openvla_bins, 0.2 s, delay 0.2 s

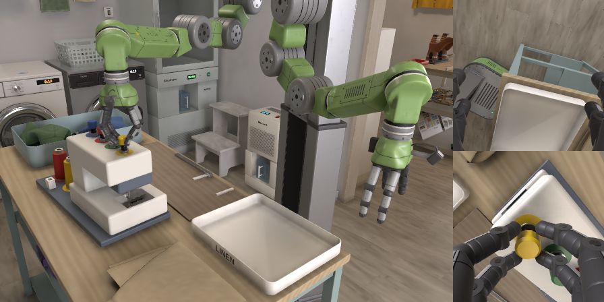R -275 -34 1028, -1 92 39, -100 -1 -2, 14, tips 18 -15 147, 18 15 146, -18 15 147, -18 -15 147. L 343 106 846, -1 92 39, -61 30 -73, 126, tips 18 74 147, 18 -74 147, -18 -74 147, -18 74 147. Base. Camera 1422, 1 -92 -39

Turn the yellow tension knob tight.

128 128 128 128 128 128 16 128 132 128 128 124 128 128 123 128 128 132 128 128 128 128 128 128 128 255 128 128 128 128 128 128 128 128 128 128 128 128 128 128 128
